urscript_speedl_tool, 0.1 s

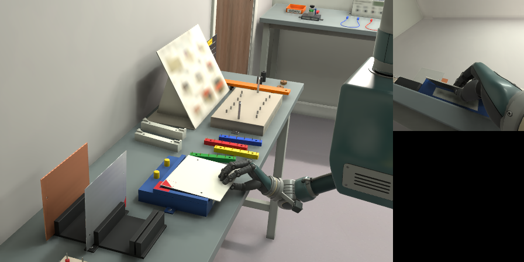R 112 771 1313, -93 13 -34, -15 -99 4, 0, tips 12 39 124, 20 49 124, 4 52 124, -13 53 122, -28 51 110. Base. Camera 815, 2 43 90, 100 -4 0

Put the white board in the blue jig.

speedl(in_tool([0.000, 0.000, 0.000, 0.00, 0.00, 0.00]), a=5)
rq_move(255)
set_thumb([0.000, 0.000, 0.000])
set_index([-0.002, 0.009, 0.007])
set_middle([0.000, 0.000, 0.000])
set_ring([0.000, 0.000, 0.000])
set_little([0.000, 0.000, 0.000])
set_base([0.000, 0.000, 0.00])
